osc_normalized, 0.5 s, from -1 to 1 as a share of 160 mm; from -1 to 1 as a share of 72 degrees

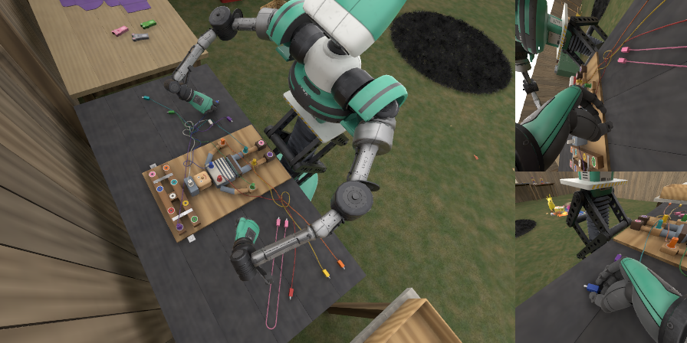R 296 -348 2, -56 -24 -79, -40 92 0, 8, tips 22 31 125, 21 63 125, 4 45 116, -9 33 67, -20 34 60. L 520 256 66, 17 -41 -90, 92 39 0, 9, tips 21 -30 124, 21 -63 125, 5 -44 116, -9 -33 67, -20 -34 60. Base. Camera 671 409 928, -34 -33 -88, -83 55 12

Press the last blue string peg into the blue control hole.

[-0.012, -0.005, -0.019, 0.000, 0.000, 0.000, 0.85, -0.005, 0.020, 0.001, 0.000, -0.019, 0.000, 0.002, 0.020, 0.013, 0.000, 0.000, 0.000, 0.000, 0.000, 0.000, 0.000, 0.000, 0.000, 0.000, 0.000, 0.000, 0.81, 0.000, 0.000, 0.000, 0.000, 0.000, 0.000, 0.000, 0.000, 0.000, 0.000, 0.000, 0.000, 0.000, 0.000, 0.000, 0.000, 0.000, 0.000]
